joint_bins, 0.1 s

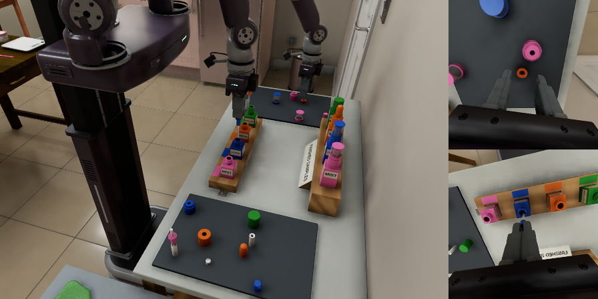R joints -28 20 47 97 -1 16 30, 348 -40 168, 0 -1 -100, 2 100 -1, 4. L joints 22 70 18 60 1 32 -35, 510 367 51, 0 -1 -100, 21 98 -1, 39. Torso joints 895. Base. Camera 524 -780 646, -22 75 -62, 96 29 1

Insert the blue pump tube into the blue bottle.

130 132 128 125 135 129 119 0 127 132 128 125 128 127 129 106 128 128 128 128
